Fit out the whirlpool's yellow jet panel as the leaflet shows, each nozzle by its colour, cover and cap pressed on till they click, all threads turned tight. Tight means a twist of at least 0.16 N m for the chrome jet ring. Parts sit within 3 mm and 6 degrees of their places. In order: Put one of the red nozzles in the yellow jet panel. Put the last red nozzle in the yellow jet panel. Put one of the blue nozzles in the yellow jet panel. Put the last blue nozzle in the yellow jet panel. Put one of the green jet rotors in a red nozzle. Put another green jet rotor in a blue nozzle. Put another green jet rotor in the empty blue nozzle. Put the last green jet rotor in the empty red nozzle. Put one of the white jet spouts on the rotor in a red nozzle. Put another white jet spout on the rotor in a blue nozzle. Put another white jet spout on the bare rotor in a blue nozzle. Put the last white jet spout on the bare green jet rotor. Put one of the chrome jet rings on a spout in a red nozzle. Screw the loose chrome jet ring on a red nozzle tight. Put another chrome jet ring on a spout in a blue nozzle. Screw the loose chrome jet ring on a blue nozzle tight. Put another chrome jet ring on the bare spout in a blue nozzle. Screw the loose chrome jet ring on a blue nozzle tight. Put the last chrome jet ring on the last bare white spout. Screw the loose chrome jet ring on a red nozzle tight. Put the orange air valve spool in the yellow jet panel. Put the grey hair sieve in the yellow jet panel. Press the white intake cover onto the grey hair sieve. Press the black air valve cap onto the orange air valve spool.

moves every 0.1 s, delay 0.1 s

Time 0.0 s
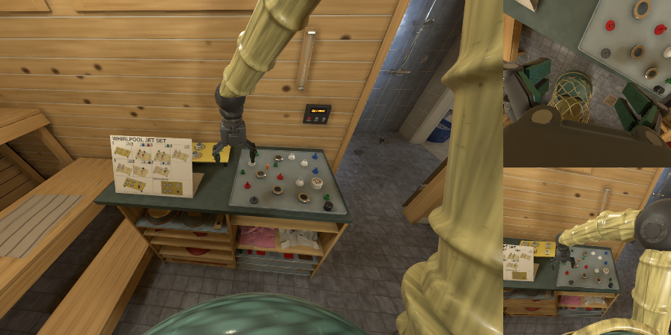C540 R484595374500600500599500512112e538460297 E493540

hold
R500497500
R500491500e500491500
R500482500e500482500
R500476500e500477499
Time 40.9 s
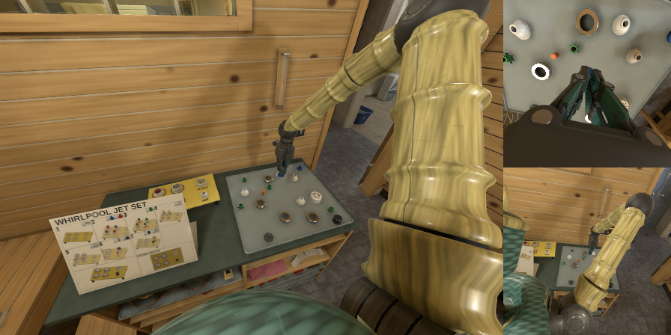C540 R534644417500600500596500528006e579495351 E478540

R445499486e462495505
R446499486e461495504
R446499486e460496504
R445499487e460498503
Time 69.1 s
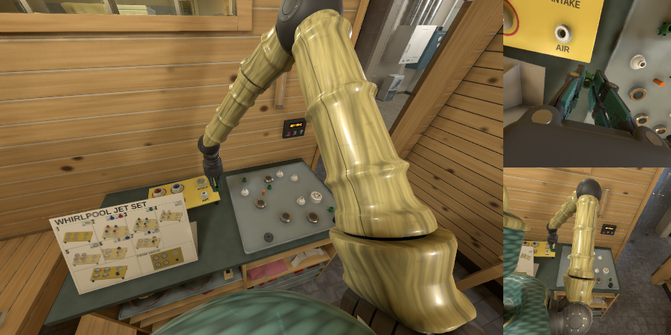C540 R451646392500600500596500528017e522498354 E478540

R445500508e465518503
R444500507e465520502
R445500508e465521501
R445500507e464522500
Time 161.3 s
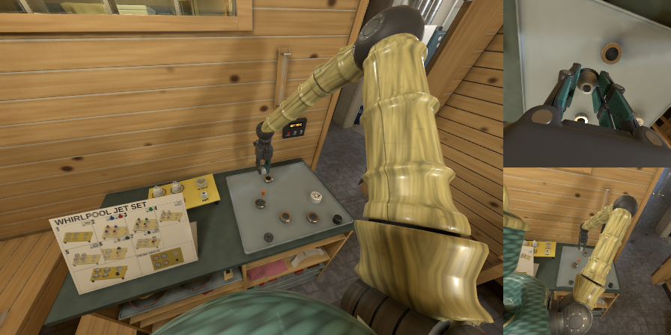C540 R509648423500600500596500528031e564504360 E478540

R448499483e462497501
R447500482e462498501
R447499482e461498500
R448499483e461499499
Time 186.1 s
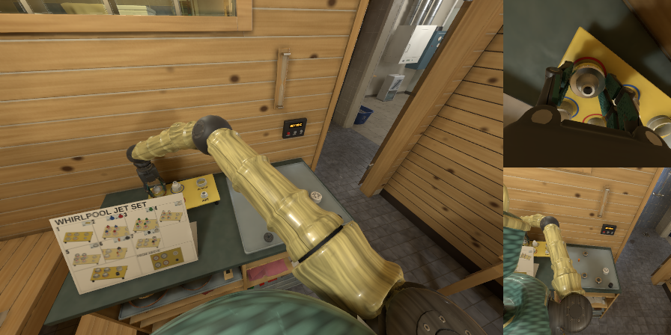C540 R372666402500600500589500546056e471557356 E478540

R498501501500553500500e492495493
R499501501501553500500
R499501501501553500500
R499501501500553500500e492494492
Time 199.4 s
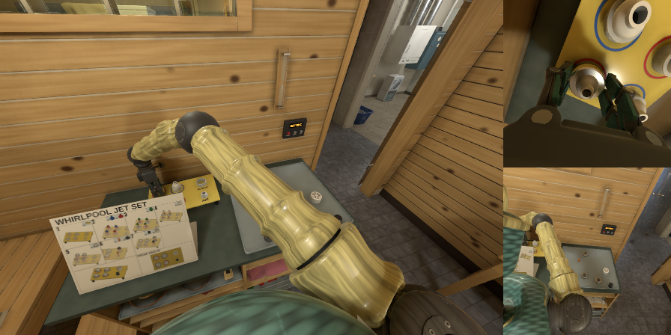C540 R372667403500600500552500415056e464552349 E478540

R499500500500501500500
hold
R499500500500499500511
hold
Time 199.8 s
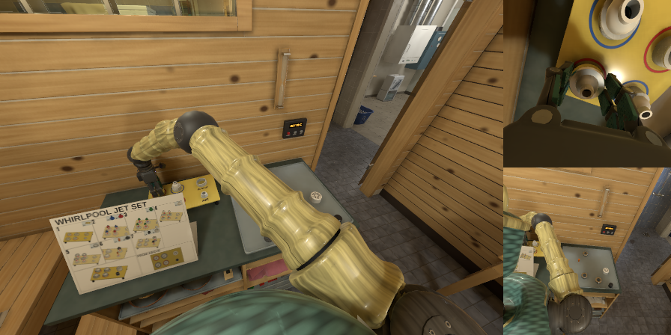C540 R372667402500600500548500412056e464552349 E478540

hold
R500500499500500500500
hold
R500500500500495500500
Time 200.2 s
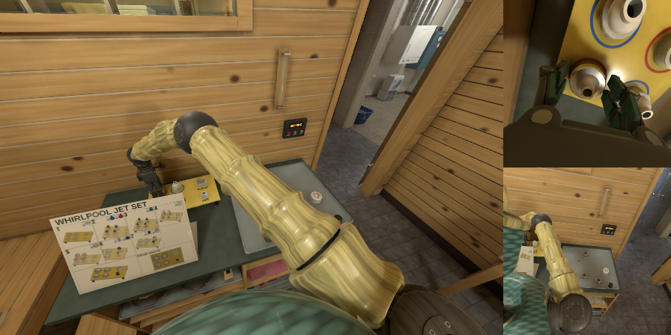C540 R372667402500600500548500412067e464552349 E478540

R500500500500487500500
R500500500500475500500e506504506
R500499500500464500500
R500499500500457500500
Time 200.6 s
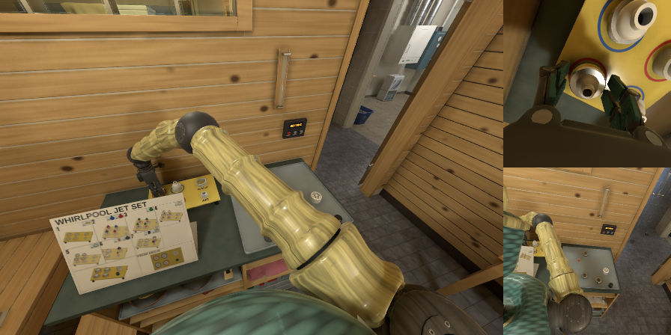C540 R372668402500600500570500428067e466554351 E478540

R500499500500452500500e510507509
R500500500500449500500
R500500500500448500500
R500500499500448501500
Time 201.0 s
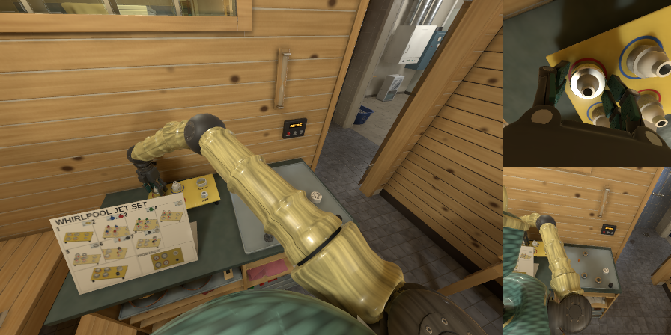C540 R372667402500600500600500492067e469557354 E478540

R500500500500449501500e509508509
R500500500500449500500
R500500500500448500500
R500500500500448500500e508508506
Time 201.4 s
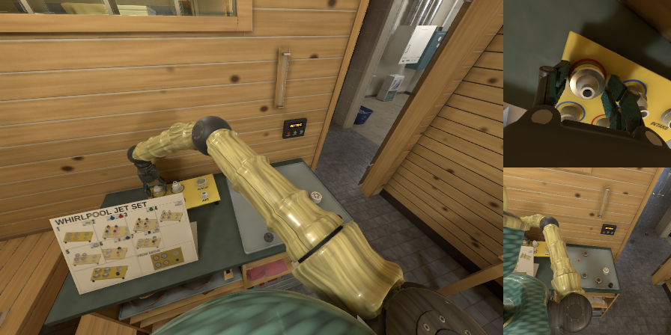C540 R371667402500600500577500563067e472560357 E478540

R500499500500449500500
R500500500500449500500
R500500499500448500500e506508505
R499500499501452500500
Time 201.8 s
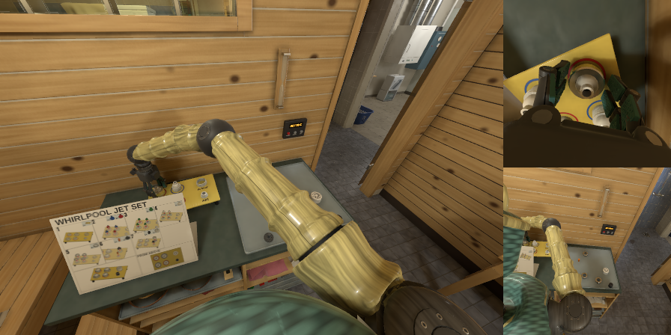C540 R372667402500600500521500598067e474562358 E478540

R500500500501461500500
R501500500500474500500
R500500500499488500500
hold
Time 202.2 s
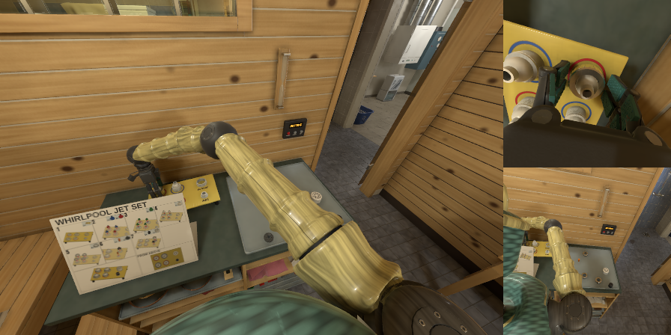C540 R372668402500600500462500593067e476565360 E478540

hold
R500500500501500500483
hold
hold
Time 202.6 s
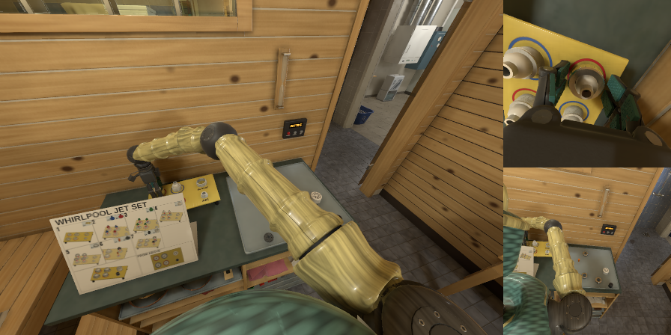C540 R372668402500600500461500592058e476565360 E478540

hold
R500499500500501501500
R500500500500506501494
R500500500500513500500e500501500
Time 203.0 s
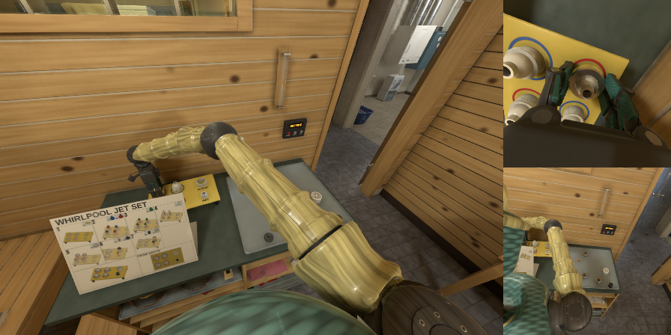C540 R372668402500600500463500593055e476565360 E478540

R500501500500525500500
R500501500500537500500
R500501500500546500500e494494496
R500501500500551500500
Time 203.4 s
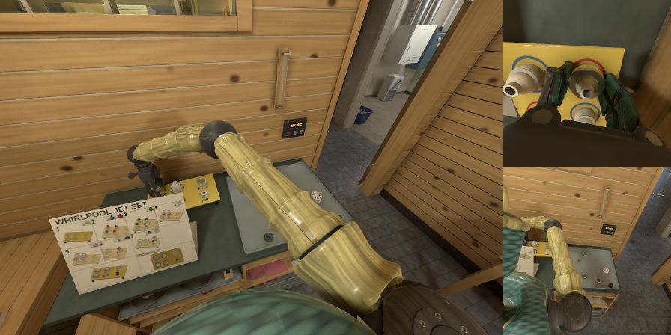C540 R372667402500600500505500600055e474563359 E478540

R500501500500553500500e494493495
R500501499500553500500
R500501499500553500500e494493495
R500501499500554500500
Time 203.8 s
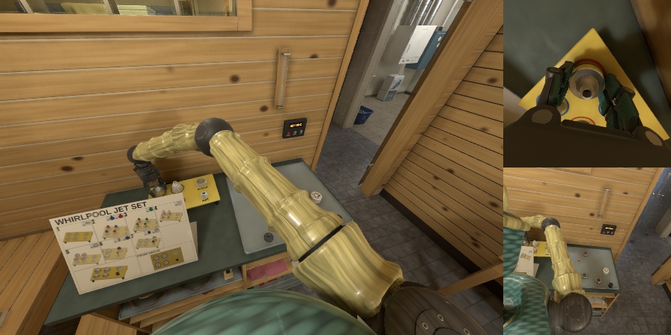C540 R372668403500600500574500567055e472559357 E478540

R500500499499554500500
R500500499499554500500e493493493
R499500499500556500500
R499500499500556500500e492493492
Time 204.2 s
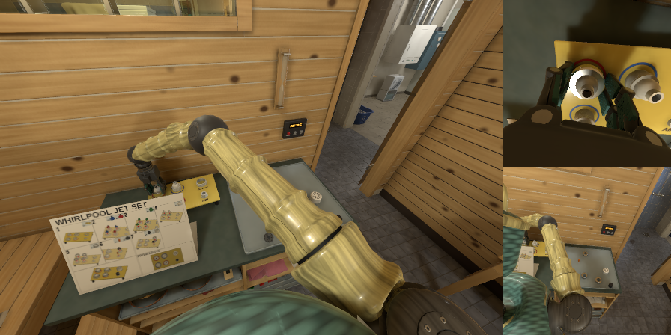C540 R372668402500600500600500494056e469556353 E478540

R499500499500555499500
R500500500500552499500
R500500500500545500500
R501499500500531499500e495497495
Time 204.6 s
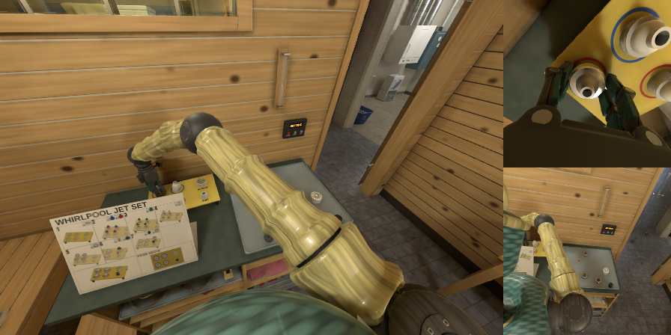C540 R371668402499600500573500432056e466554351 E478540

R500500500500519499504
R500500499500510500500
R499499499
R499499499500502500500
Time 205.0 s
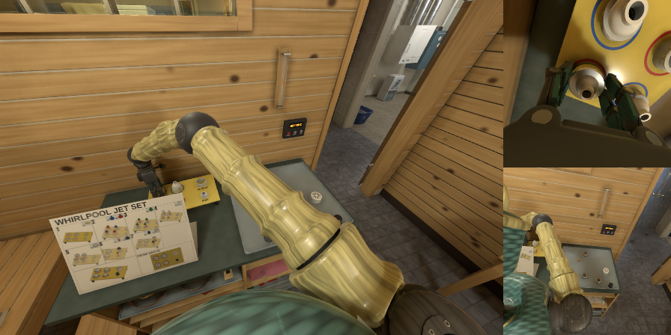C540 R372668402500600500549500413056e464553349 E478540

hold
hold
hold
R499499499500500500511
hold
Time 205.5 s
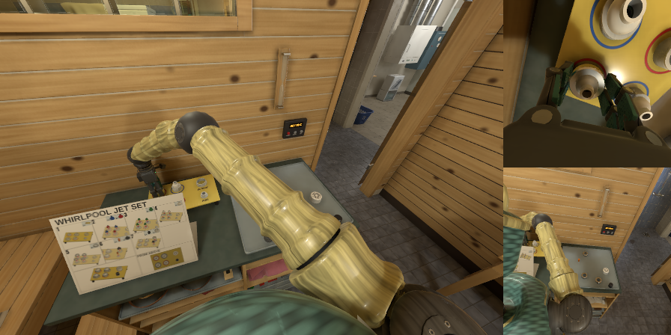C540 R372668402500600500548500412056e464553349 E478540

hold
hold
R501500500500497500500
R501500500500491500500
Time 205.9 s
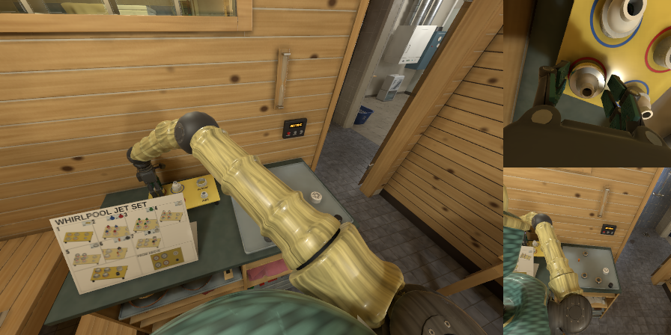C540 R372668402500600500549500413067e464553349 E478540

R500500500500488500500
R500500501500492500500
R500500501
hold
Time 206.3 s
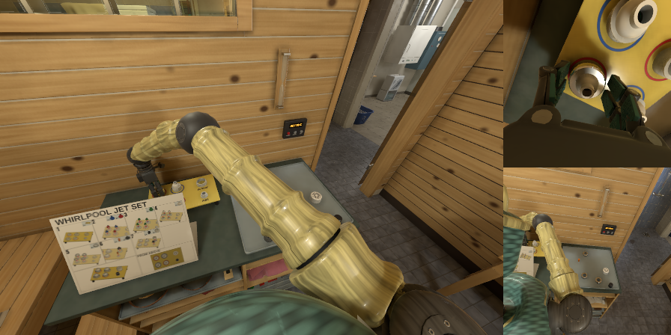C540 R372668402500600500559500419067e465553350 E478540

R500500499500500500483
hold
R500499500
hold
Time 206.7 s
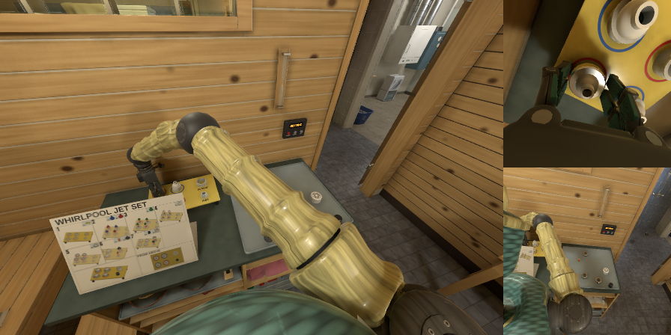C540 R372668402500600500559500419056e465553350 E478540

hold
R500499500500506500493
R500499500500513500504
R500499500500513500500
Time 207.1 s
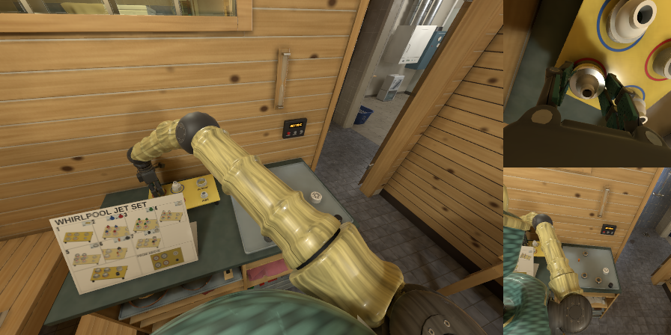C540 R372668402500600500554500416056e464553349 E478540

hold
hold
hold
hold
R498499499500501500521
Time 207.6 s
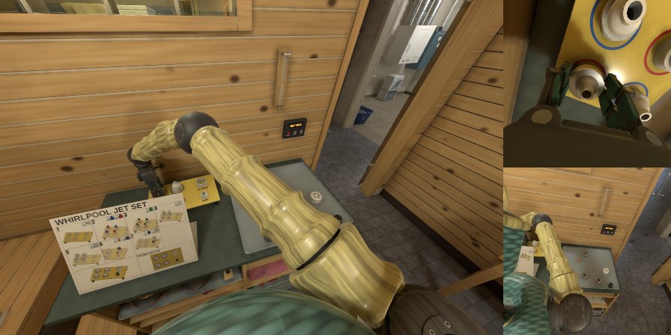C540 R372668403500600500549500413056e464553349 E478540

hold
R499500499
hold
hold
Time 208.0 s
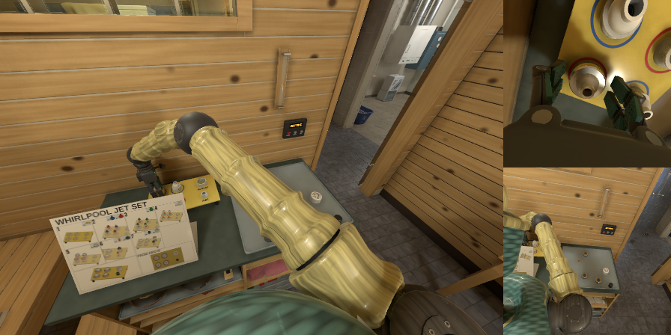C540 R372668402500600500548500412077e464553349 E478540

hold
hold
R500493500
R500486500
R502474500500498500500e508483502
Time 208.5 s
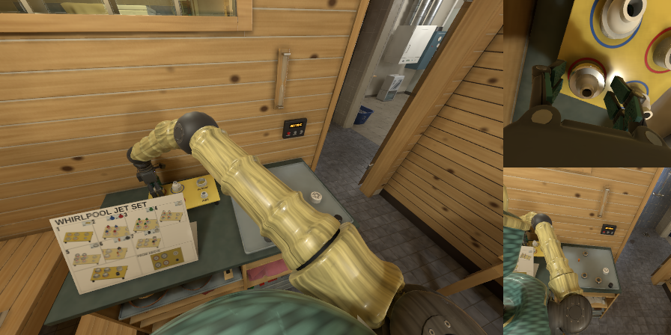C540 R372666402500600500548500412077e464551348 E478540

R505465500500496500500
R512460503500493501500
R520463504500489500500
R531473507499486500500
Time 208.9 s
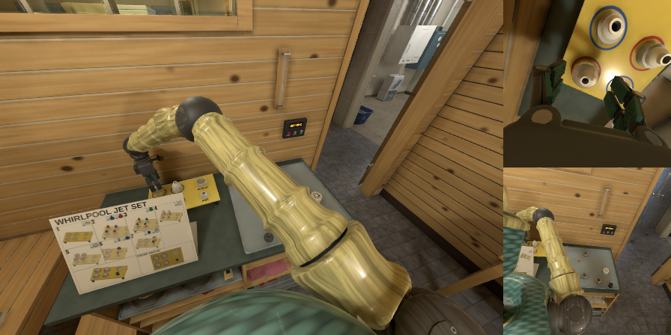C540 R375652403500600501555501417077e471538350 E478540

R541483509499485500500
R550492512499484500500e542476519
R553497513500484500500e544480519
R554500513500484499500e544484518
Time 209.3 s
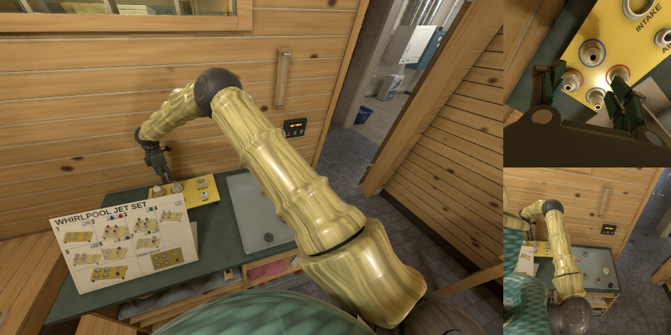C540 R394645408499600500573501431077e488526357 E478540

R554500512500483499500
R554499513499483499500
R555500513499484500500
R554500513500484500500e547491513
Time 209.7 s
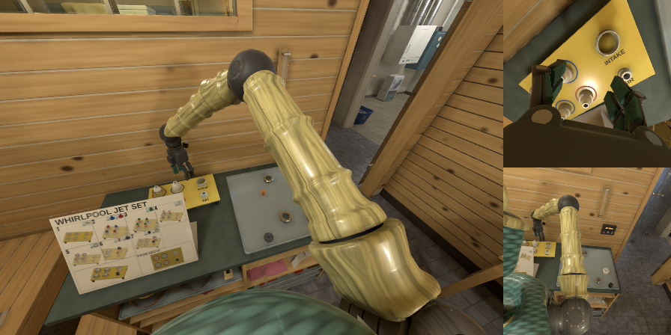C540 R417645414500600500587500452077e507520363 E478540

R553500512500484500500e547494513
R553500512500484499500e547496511
R554500513500484499500
R554499513499484499500
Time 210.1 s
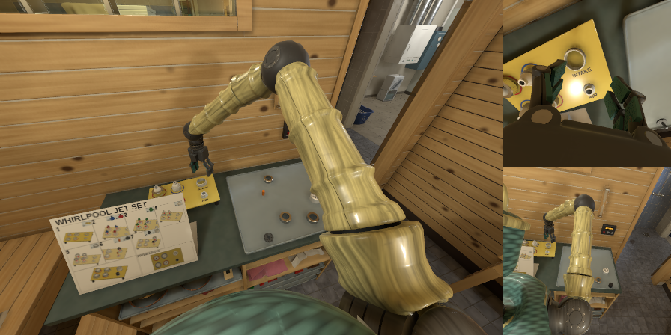C540 R440646419499600501597501474077e528518367 E478540

R554499513499484500500e548500506
R554500512500484500500e549502505
R554501512500484499500e548502503
R554499513500484499500e547503502
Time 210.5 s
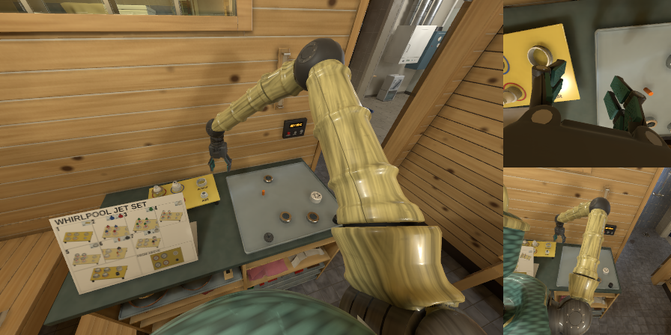C540 R463645425499600500600501498077e549517369 E478540

R553500513500484499500e547504500
R553500513500484500500e546505498
R553500512500484500500e546507497
R553500513500484500500e545508496
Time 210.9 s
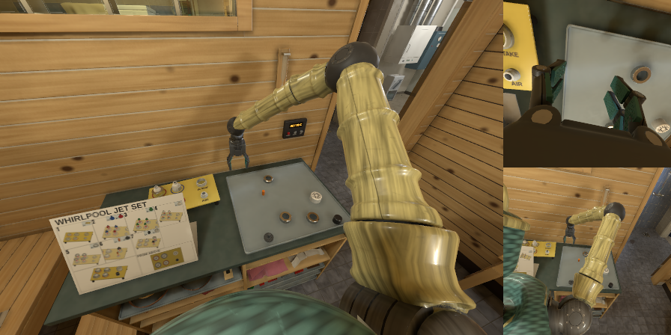C540 R487645430499600500597501523077e569520369 E478540

R553501513500484499500e543509495
R552505512500484499500e540512495
R550510512500484499500e538515495
R543519510501484500500
